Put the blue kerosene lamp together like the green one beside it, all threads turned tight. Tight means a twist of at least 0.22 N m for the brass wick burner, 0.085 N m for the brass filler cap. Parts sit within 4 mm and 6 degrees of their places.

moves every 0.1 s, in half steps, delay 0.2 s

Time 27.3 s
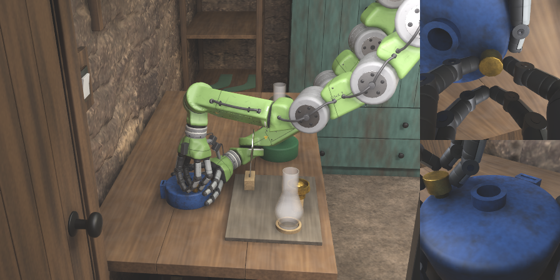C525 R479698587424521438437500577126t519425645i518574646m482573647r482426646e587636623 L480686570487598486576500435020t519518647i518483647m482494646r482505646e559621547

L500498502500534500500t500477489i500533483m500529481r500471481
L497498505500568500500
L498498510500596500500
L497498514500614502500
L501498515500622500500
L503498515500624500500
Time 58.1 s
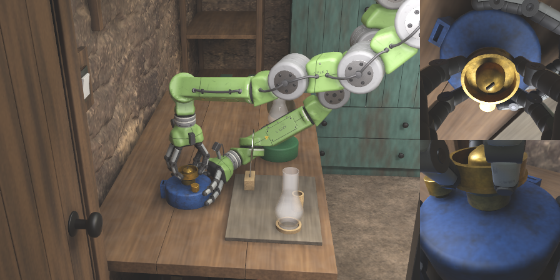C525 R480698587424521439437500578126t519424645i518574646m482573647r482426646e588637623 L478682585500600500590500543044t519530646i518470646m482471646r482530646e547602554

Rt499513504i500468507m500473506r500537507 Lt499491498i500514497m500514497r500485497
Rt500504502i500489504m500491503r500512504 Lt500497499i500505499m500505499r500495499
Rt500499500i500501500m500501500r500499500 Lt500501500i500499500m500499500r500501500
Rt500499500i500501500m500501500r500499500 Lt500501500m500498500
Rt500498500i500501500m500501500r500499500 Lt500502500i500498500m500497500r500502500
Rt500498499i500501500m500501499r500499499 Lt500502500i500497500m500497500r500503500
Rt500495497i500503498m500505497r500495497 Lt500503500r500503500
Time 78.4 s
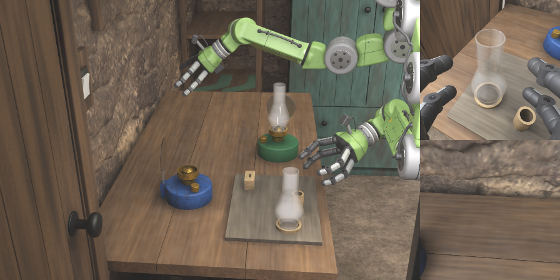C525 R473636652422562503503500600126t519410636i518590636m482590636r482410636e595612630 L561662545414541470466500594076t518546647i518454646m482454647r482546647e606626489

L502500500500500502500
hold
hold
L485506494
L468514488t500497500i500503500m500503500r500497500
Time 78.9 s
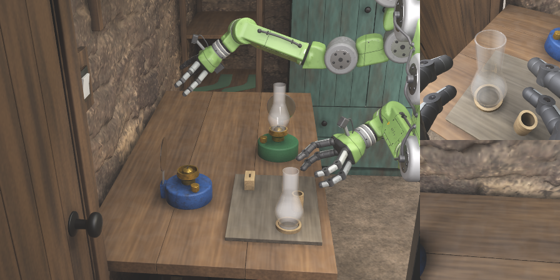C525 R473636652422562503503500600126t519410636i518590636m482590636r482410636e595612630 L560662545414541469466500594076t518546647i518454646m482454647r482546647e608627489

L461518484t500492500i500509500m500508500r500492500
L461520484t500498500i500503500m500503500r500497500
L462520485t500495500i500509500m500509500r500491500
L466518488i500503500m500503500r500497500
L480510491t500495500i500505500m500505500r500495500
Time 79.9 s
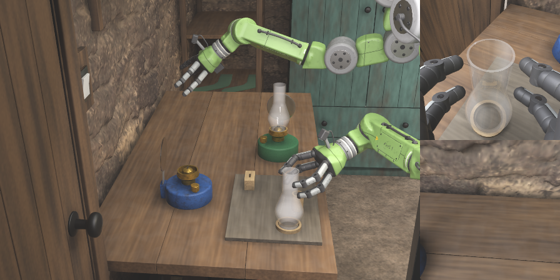C525 R473636652422562503503500600126t519410636i518590636m482590636r482410636e595612630 L547668541414541469466500594054t518536646i518466646m482466646r482534646e620629487

Lt500495500m500505500
Lt500495500i500505500m500505500r500495500
Lt500495500i500504500m500505500r500495500
Lt500495500i500504500m500505500
Lt500495500i500504500m500505500r500495500
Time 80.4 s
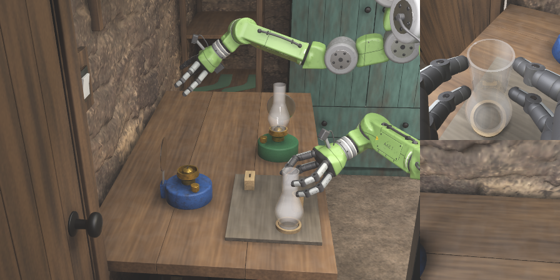C525 R473636652422562503503500600126t519410636i518590636m482590636r482410636e595612630 L547668541414541469466500594042t518529647i518472646m482472646r482529646e620629487

Lt500498500i500502500m500502500r500498500
Lt500495498i500507498m500507498r500493498
Lt500492497i500513496m500513496r500488496
Lt500491497i500514496m500514496r500486496
Lr500487497
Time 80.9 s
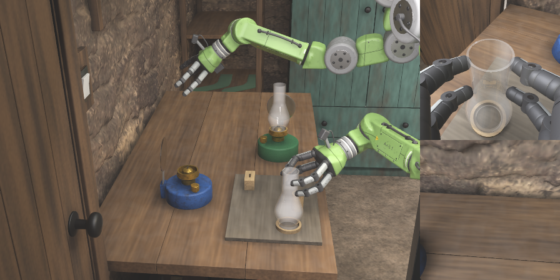C525 R473636652422562503503500600126t519410636i518590636m482590636r482410636e595612630 L547668541414541469466500594037t518526646i518473646m482474647r482526646e620629487

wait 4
L500500500
hold
hold
L502500500
hold
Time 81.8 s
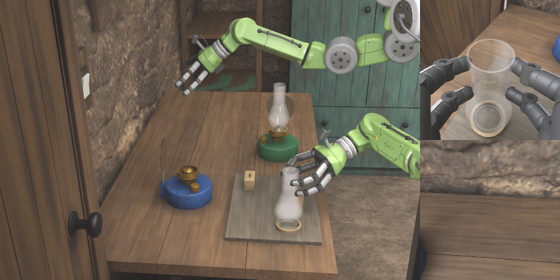C525 R473636652422562503503500600126t519410636i518590636m482590636r482410636e595612630 L547668541414541469466500594036t518526646i518474646m482475646r482525646e621629487

L502496500
L502480500
L500458502500500500500
L487430509
L473414520500502500500e516508527
L443422540e516528561
Re500496500 L416438558500504500500e504538596
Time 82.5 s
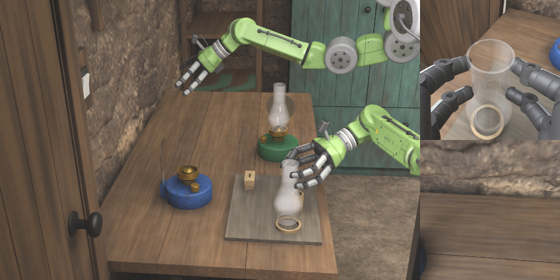C525 R473636652422562503503500600126t519410636i518590636m482590636r482410636e595612630 L546661541414541469466500594036t518526646i518474646m482475646r482525646e622628487

L399456570500504500500e483536613
L394468573500506500500e463528612
L394476573e447522609
L394476573502506500500
L394478573502506500500
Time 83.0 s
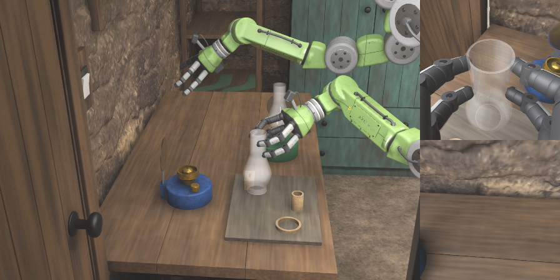C525 R473636652422562503503500600126t519410636i518590636m482590636r482410636e595612630 L525646556414542472469501595036t518526646i518474646m482475646r482525646e620636510

L394478573502506500500
L394478573500506500500
L396480574500506500500
L406492568502506500500
L421508555
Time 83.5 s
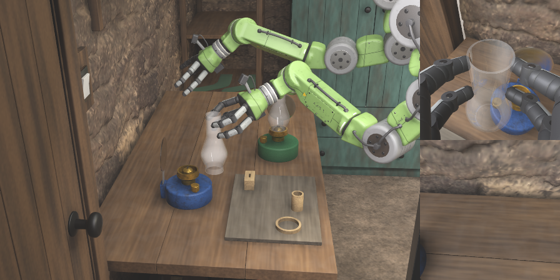C525 R473636652422562503503500600126t519410636i518590636m482590636r482410636e595612630 L496641574413542474472501596036t518526646i518474646m482475646r482525646e601636535

L453526534
L482534514
L501528502
L506512499
hold
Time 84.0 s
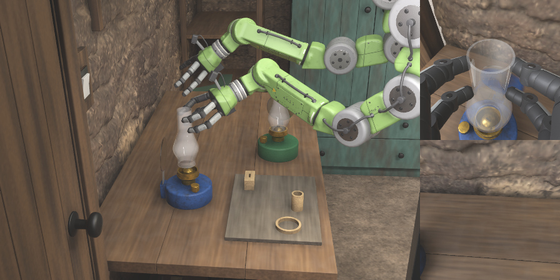C525 R473636652422562503503500600126t519410636i518590636m482590636r482410636e595612630 L479644586413542476474500597036t518526646i518474646m482475646r482525646e588632547

hold
L500500498
hold
hold
hold
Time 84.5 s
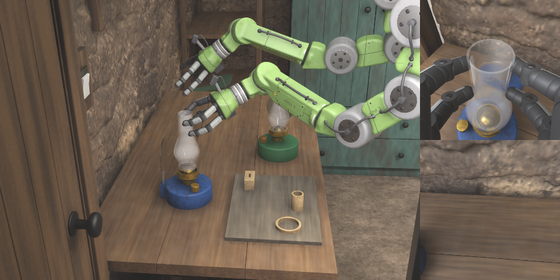C525 R473636652422562503503500600126t519410636i518590636m482590636r482410636e595612630 L479646586412542477474500597036t518526646i518474646m482475646r482525646e588633547

hold
L505496497
hold
hold
hold
L502504499
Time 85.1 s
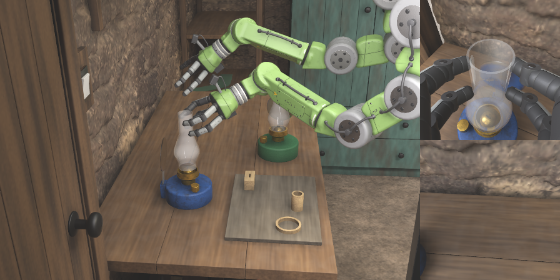C525 R473636652422562503503500600126t519410636i518590636m482590636r482410636e595612630 L480645586412542477475500597036t518526646i518474646m482475646r482525646e589633546

L503512497
L503516497
L503516497
L502510499
hold
hold
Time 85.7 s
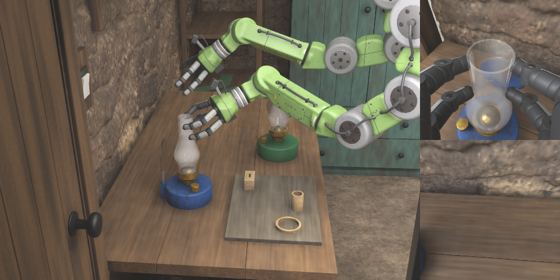C525 R473636652422562503503500600126t519410636i518590636m482590636r482410636e595612630 L480649586412542477474500597036t518526646i518474646m482475646r482525646e589633546

hold
L502506499
L500512498t500494499i500509498m500510497r500490497
L500510498t500498499i500503499m500503499r500497499
L502500499500500500500t500501500i500499500m500499500r500501500
Lt500501500i500499500m500499500r500501500
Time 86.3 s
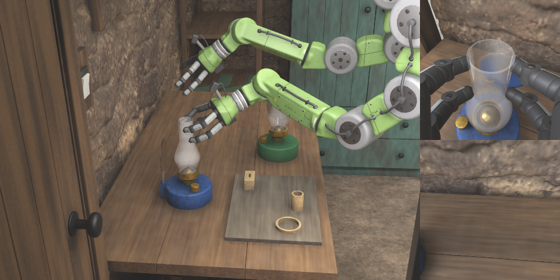C525 R473636652422562503503500600126t519410636i518590636m482590636r482410636e595612630 L480651586412542477475500597036t518526646i518474646m482475646r482526646e589634546

Lt500502500i500498500m500498500r500502500
Lt500502500i500498500m500498500r500502500
L501500496t500506500i500494500m500494500r500507500
Lt500511500i500489500m500489500r500511500
Lt500514500i500485500m500485500r500515500
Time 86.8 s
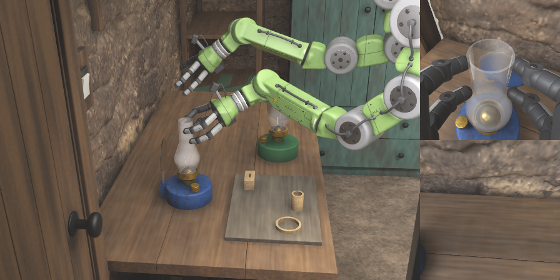C525 R473636652422562503503500600126t519410636i518590636m482590636r482410636e595612630 L480651586412542477475500597041t518529646i518472646m482472646r482528646e589634546

L502498499t500511500
hold
hold
hold
Lm500499500
